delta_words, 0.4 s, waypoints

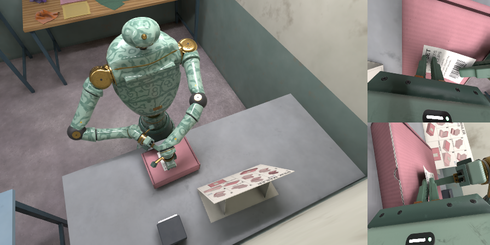R -112 1139 542, 83 30 -47, 15 -93 -34, 5. L -74 1151 467, 0 100 0, -41 0 91, 12. Base. Camera 2039, 1 84 55, 100 -1 0

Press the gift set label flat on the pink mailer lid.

R up 4 near 2 tipaway 0 open 10 L down 3 tipaway 0 open 1 B500500500
